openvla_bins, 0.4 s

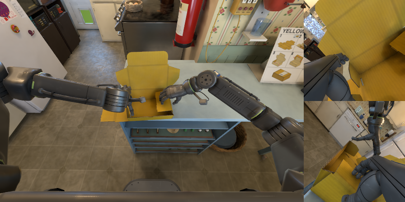R 80 8 581, -20 50 84, -98 -8 -19, 46, tips 12 10 105, 17 69 105, 3 69 105, -10 69 102, -23 70 92. L -96 6 568, 12 53 84, 20 82 -54, 81, tips 13 31 89, 18 -110 89, 3 -111 91, -11 -111 88, -26 -105 69. Base. Head 0 52. Camera 1342, 0 -60 -80

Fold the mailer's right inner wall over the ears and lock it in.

129 128 128 127 127 129 156 128 125 128 129 130 128 128 131 128 128 129 128 128 131 128 128 129 129 126 129 127 255 128 128 128 128 128 128 128 128 128 128 128 128 128 128 128 128 128 128 128 128
